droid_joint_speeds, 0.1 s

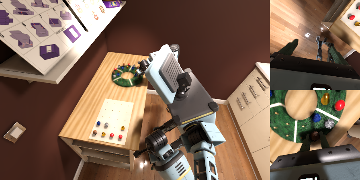R joints 86 126 -79 134 -108 62 -100, 243 -584 912, 17 -29 -94, -88 -48 -1, 30. L joints 143 63 -83 125 117 -106 67, 364 278 1104, 1 0 -100, 0 -100 0, 110. Torso joints 400. Base. Camera 499 458 1837, -14 -66 -73, -98 18 3

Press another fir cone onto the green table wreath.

[0.00, -0.01, 0.01, 0.00, 0.00, 0.01, 0.01, 1.00, 0.00, -0.01, 0.00, 0.00, 0.00, 0.00, 0.00, 0.00, 0.000, 0.000, 0.000, 0.00]
